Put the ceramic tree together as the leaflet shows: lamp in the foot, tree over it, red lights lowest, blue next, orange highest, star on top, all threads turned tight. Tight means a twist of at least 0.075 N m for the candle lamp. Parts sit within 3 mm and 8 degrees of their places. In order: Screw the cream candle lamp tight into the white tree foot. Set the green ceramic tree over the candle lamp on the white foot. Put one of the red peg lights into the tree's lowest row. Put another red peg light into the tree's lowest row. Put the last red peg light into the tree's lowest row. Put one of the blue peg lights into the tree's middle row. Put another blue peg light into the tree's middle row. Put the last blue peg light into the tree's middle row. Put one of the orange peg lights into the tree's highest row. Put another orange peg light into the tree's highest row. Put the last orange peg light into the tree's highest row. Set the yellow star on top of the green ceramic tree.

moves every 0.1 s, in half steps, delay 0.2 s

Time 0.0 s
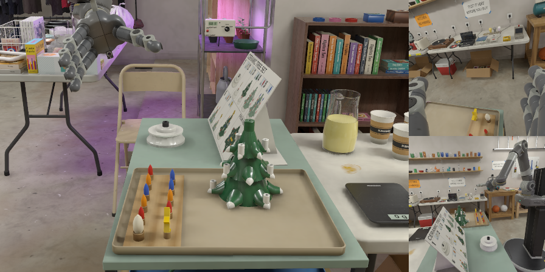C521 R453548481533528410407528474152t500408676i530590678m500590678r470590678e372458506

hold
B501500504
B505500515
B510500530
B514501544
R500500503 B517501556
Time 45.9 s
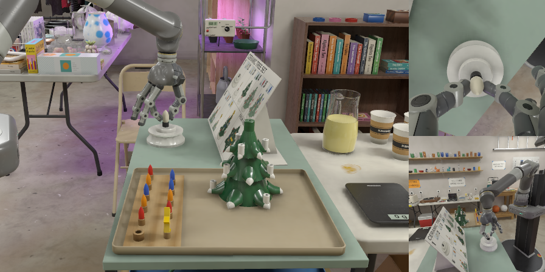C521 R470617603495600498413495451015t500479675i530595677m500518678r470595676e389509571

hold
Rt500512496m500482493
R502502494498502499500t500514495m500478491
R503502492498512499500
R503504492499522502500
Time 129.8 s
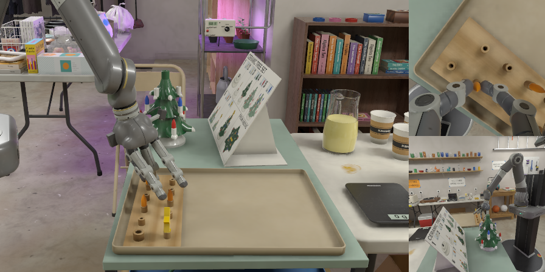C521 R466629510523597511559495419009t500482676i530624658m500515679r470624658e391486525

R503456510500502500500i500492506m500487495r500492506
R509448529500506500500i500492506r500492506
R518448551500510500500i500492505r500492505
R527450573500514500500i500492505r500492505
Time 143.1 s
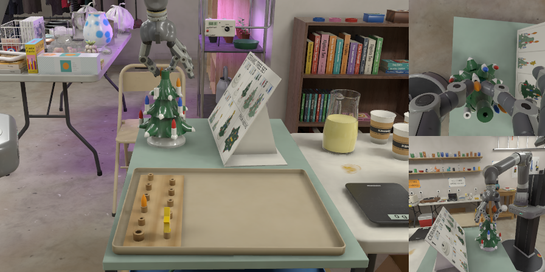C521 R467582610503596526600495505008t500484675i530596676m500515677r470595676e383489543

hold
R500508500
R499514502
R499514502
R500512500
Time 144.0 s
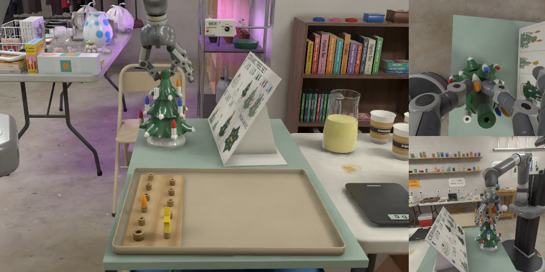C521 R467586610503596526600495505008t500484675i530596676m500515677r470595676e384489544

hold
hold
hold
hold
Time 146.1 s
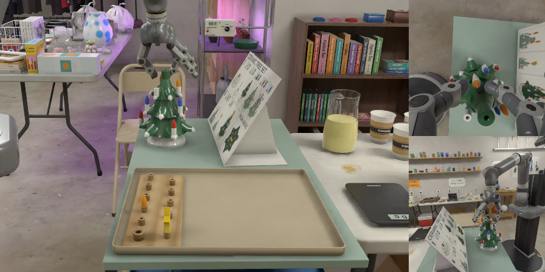C521 R467582610503596526600495505024t500475676i530613666m500523678r470613667e383489543

R499446436502526501500r500506495
R498470423502532501500
R499492421502536501500r500505496
R499510418500536500500r500503497
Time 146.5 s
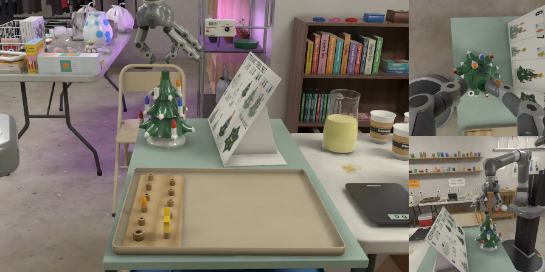C521 R467569600507596527599495491025t500475676i530624657m500523678r470621660e379484534

R498516416501536498500
R497522417501536498500
R497526417500536500500
R499530418500536500500
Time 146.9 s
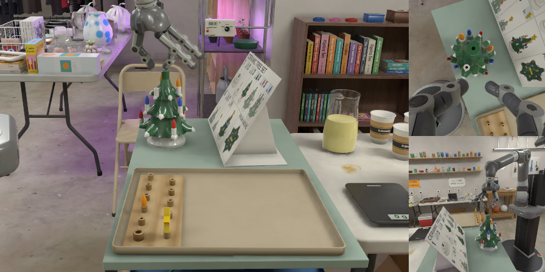C521 R467570584514595526594495466026t500475676i530624657m500524678r470624657e372480521

R499532418501536498500
R499536418501536498500
R499536418501534498500
R499538418501536498500
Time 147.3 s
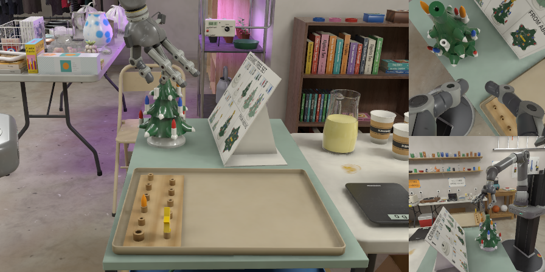C521 R467577565522595523581496441026t500474676i530624657m500524678r470625657e367479510

R497538417500536497500
R497538420500536497500e489502470
R497538420500536497500
R497538420498536499500
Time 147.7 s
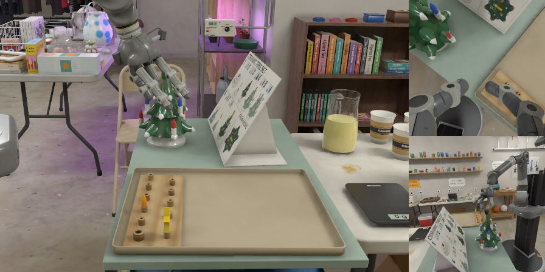C521 R467586547528594517562496421026t500474676i530624657m500524678r470625657e364479502

R499538418498536499500
R500540420500536497500
R500540420500536497500
R499538421500536497500
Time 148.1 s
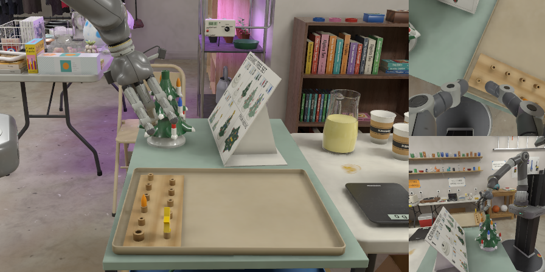C521 R467594529533594509537495407026t500474676i530624657m500524678r470625657e362479499

R499538421500536497500
R499538418497536498500
R500538417497536498500
R500540420498536496500
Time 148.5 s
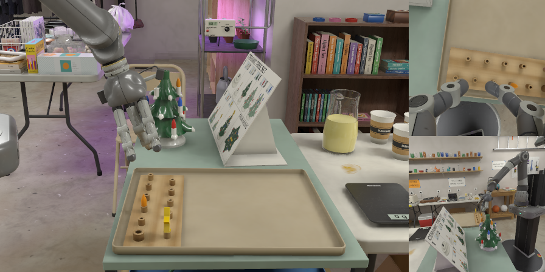C521 R467604508536593498507496400026t500474676i530624657m500524678r470625657e364479501

R501538425498534496500
R501536432498530499500
R500534444498526499500
R502530460498518499500
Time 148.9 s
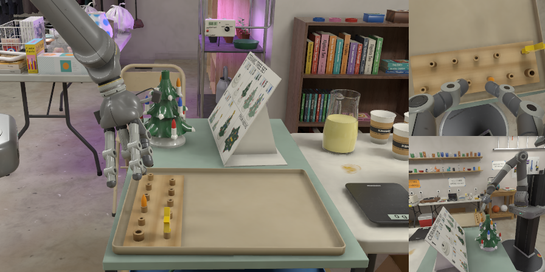C521 R467612491536592488480495402026t500474676i530624657m500524678r470625657e370479507

R501524474498512499500
R500514486
R501506496
hold
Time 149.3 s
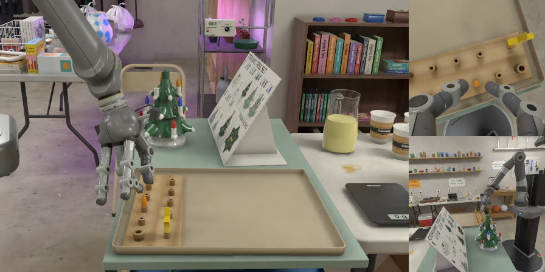C521 R467618483535592483468495406026t500474676i530624657m500524678r470625657e379481513

hold
hold
hold
R500512500
R497526500
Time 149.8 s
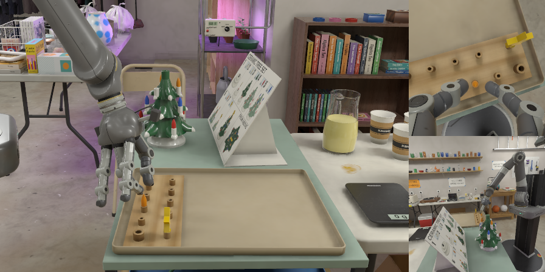C521 R467619482535592483468495406026t500474676i530624657m500524678r470625657e380481513

R497534500
R497536500
R500532500
R500524500
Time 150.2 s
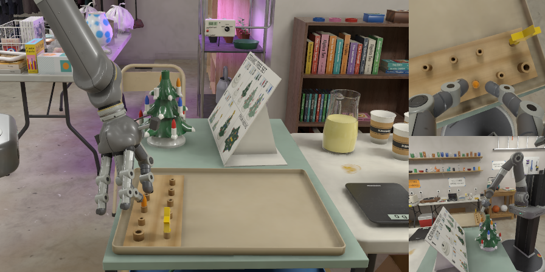C521 R466625482535592483468495406026t500474676i530624657m500524678r470625657e385482515

R500512500
R499504502
hold
hold
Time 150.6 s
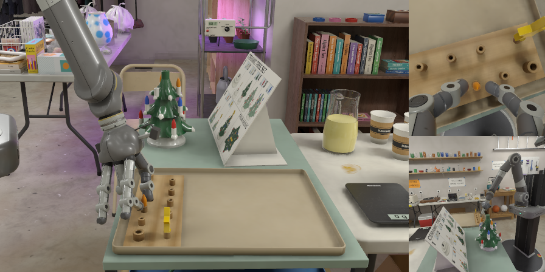C521 R466629482535592483468494406026t500474676i530624657m500524678r470625657e390484514

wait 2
Rt500504500m500496500
hold
Rt500504500m500496500
Rt500504500m500496500
Rt500504500m500496500
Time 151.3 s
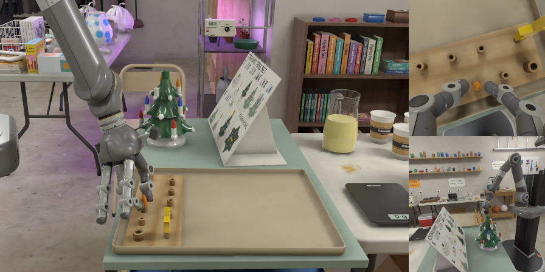C521 R466629483535592483468495405021t500477676i530624657m500521678r470625657e390484514

Rt500504500m500496500
Rt500504500m500496500
Rt500504500m500496500
Rt500499500m500499500
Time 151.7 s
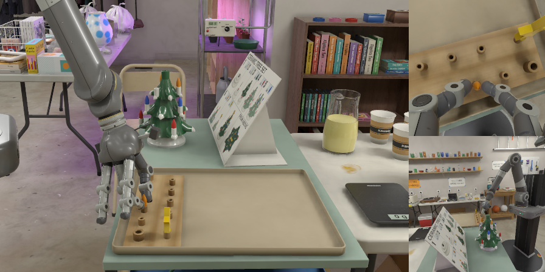C521 R466629483535592483468495405014t500480676i530624657m500517678r470625657e390484514

Rt500502499i500499501m500496498r500498501
Rt500505498i500495504m500491496r500493506
Rt500507497i500493506m500489495r500493506
R501490498i500493506m500490496r500492506
R501474498t500507497i500492506r500492506
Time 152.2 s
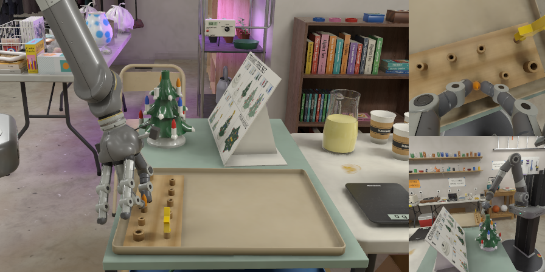C521 R466629483535592483468495405009t500482676i530623658m500515677r470622658e390484514

R500460507500498500500i500492506r500492506
R500454524500492500500i500492506r500492505
R499452543500486500500i500492505r500492505
R498456565500480500500i500493505r500492505
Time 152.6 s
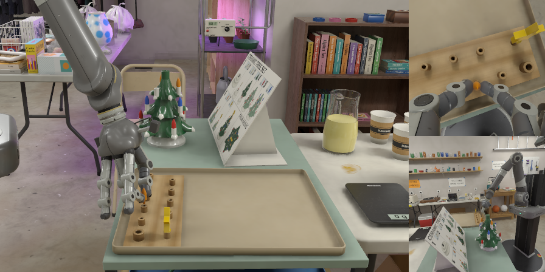C521 R466624483535592483468495405008t500483675i530614666m500514677r470613666e385482515

R499460582500476500500i500497502r500492505
R499462592500472500500i500497502r500492505
R498464594500470500500i500501499r500493504
R498466594500470500500
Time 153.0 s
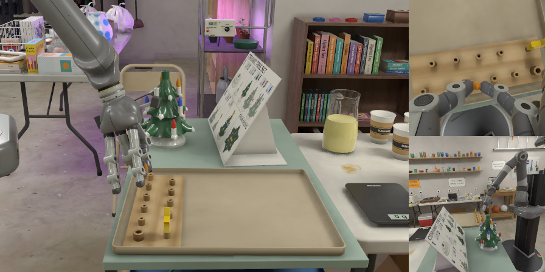C521 R466614497538592489483495402008t500483675i530607671m500514677r470604672e372479510

R498466594502470501500
R498466597502472501500
R498466597502470501500
R498466594502470501500
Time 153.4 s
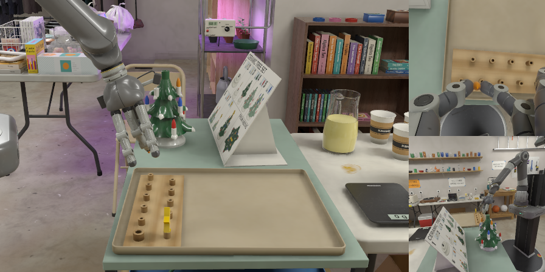C521 R466606518539592497505494400008t500483675i530603674m500514677r470597676e365479503

R498466594502470501500
R499466595503470500500
R499466595503470500500
R498466597502470501500
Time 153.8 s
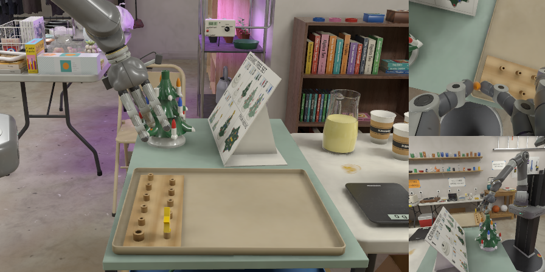C521 R465599540539592506528494404008t500483675i530603673m500514677r470597676e364479502

R498466594502470501500
R499466595501470498500
R499466592501470498500
R499468592502472501500
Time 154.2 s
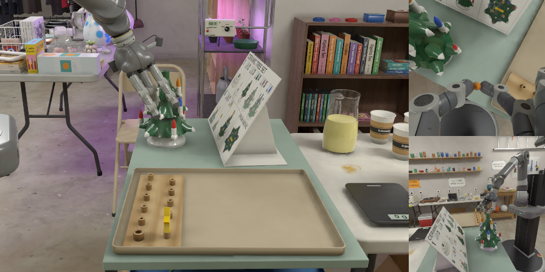C521 R464591561536592515549495413008t500483675i530603673m500514677r470597676e366479507

R499472585502474501500
R500476573502476501500
R500484559503480500500
R500496542503486500500
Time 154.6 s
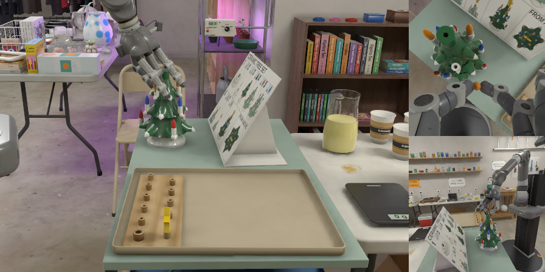C521 R464584582532592522566495425008t500483675i530603673m500514677r470597676e368479515

R500502524
R500502510500498500500
R500500503501498498500
hold
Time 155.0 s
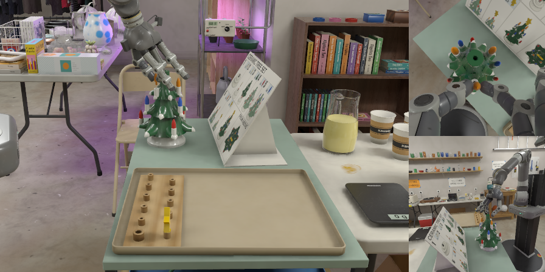C521 R464582592529592526574495433008t500483675i530603673m500514677r470597676e370480520

hold
R498506499
R500512497
R500514497
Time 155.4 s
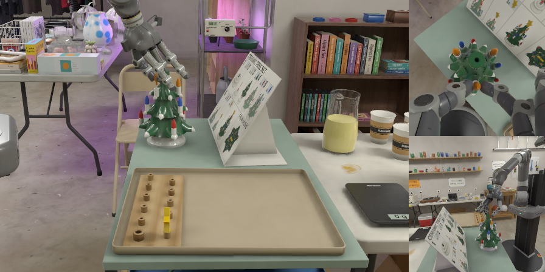C521 R464582592530592527574495433008t500483675i530603673m500514677r470597676e370480520

R498512499
R498512499
R500512500
R500512500
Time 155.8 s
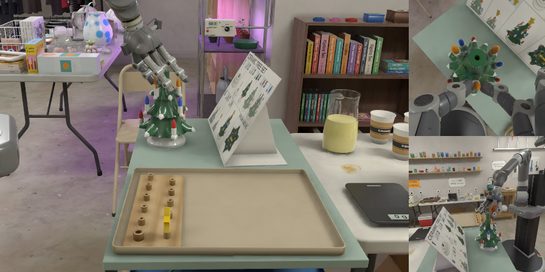C521 R464585592530592527574495433008t500483675i530603673m500514677r470597676e370480521

R500512500
hold
hold
hold
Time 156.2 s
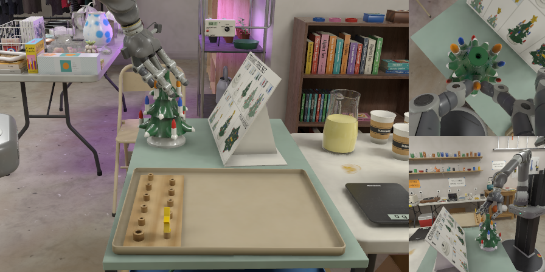C521 R464588592530592527574495433008t500483675i530603673m500514677r470597676e371480522

Rt500503499i500503498m500495498
R500498500t500500499i500501500m500499500
Rt500498500m500501500
Rt500497500m500503500
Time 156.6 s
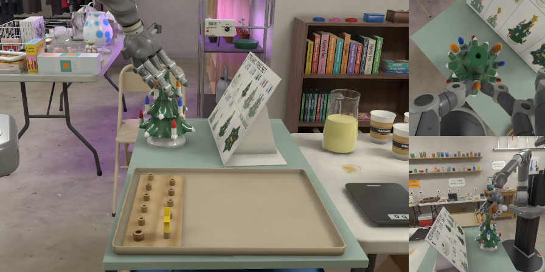C521 R464588592530592527574495433008t500483675i530603674m500514677r470597676e371480522

Rt500496500m500504500
R500496500t500493500i500506496m500507500r500508496
R501480498i500513491m500507500r500516491
R501462496t500495501i500513491r500521487
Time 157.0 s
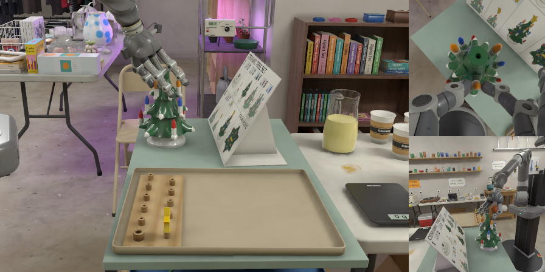C521 R464588592530592527574495433014t500480675i530603673m500517677r470597676e371480522

R502448487499506502500i500512491r500517488
R504448473499514502500i500510491m500501501r500511491
R506470453500526500500i500508493r500508493
R506494436500534500500i500506495r500505496
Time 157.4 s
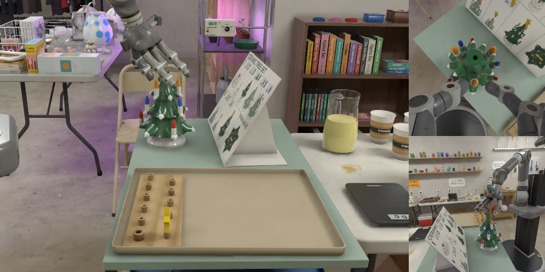C521 R464580590530592526573495432026t500474676i530616664m500524677r470616664e369480518

R508510430500536500500r500505496
R509518428500538500500r500504496
R509520428497538500500r500502498
R509520428497538500500r500502498
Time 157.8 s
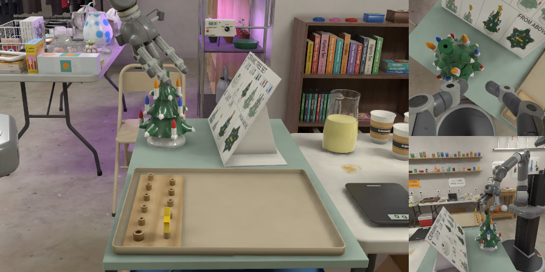C521 R465577579535592520558496419027t500474676i530624657m500524678r470622660e366479510

R509520428498538499500r500504496
R509520428498538499500
R510520426498538499500
R509520428498538499500
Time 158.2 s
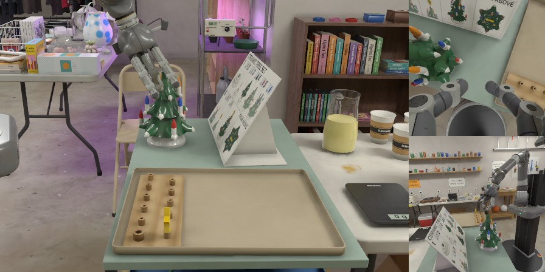C521 R468582561539592508529496404027t500474676i530625657m500524678r470622659e365479506

R509520428497538500500
R509520428497538500500
R511520429498538499500
R512520428498538499500
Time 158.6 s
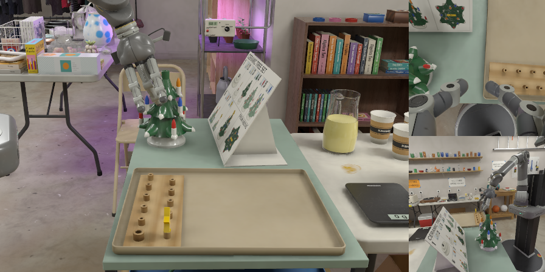C521 R470586544540592495499495400027t500474676i530625657m500524678r470622659e365479506

R512520428500538500500
R511520429499538502500
R510520426497538500500
R512520428498536499500
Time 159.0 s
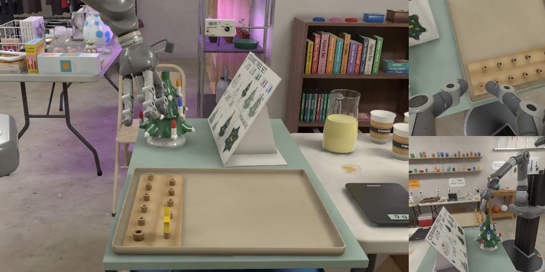C521 R472590530537592485474495404027t500474676i530625657m500524678r470622659e367479508

R512518428498536499500
R512518428498538499500e530506538
R512520428498538499500e533508543
R512520430497538500500e538512539
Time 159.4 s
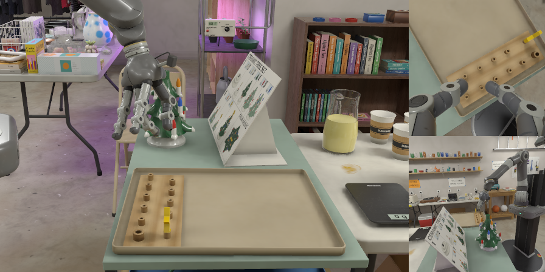C521 R475595511530592474444495417027t500474676i530625657m500524678r470622659e372479513

R510520426497538500500e545516537
R513520426498536499500
R512518428498536499500
R513518426498538499500
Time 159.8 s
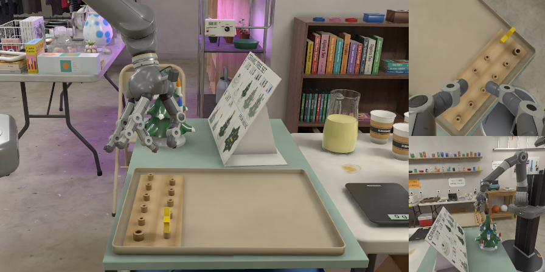C521 R477600495521591465422494437027t500474676i530625657m500524678r470622659e380482522

R513520426500538500500
R512520428499538502500
R512520428497536500500
R511520429498534499500
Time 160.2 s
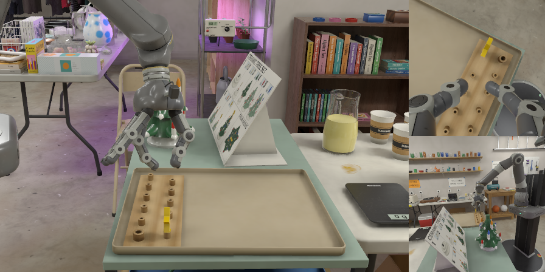C521 R480604478510591460407494463027t500474676i530625657m500524678r470622659e393487528

R510520436498530499500
R508520447498526499500
R506520463498520499500
R504518473500514500500
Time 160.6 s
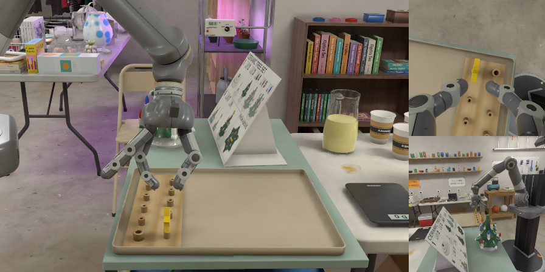C521 R482609463499591458401493489027t500474676i530625657m500524678r470622659e408495530

R502510487
hold
hold
hold
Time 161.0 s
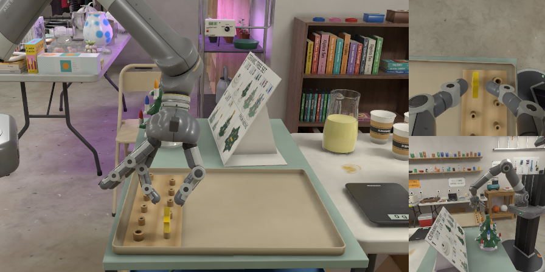C521 R483612456493591458400493500027t500474676i530625657m500524678r470622659e415499529

R500516500
R497532500
R498544499
R498546499
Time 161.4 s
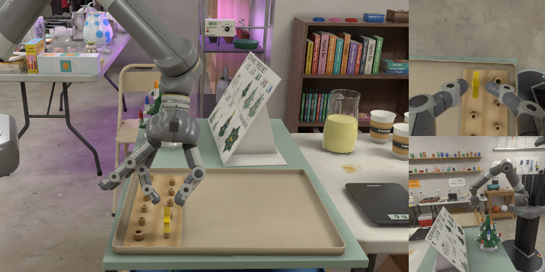C521 R483614457494591458400493500027t500474676i530625657m500524678r470622659e415500529

R500540500
R499530502
R499516502
hold
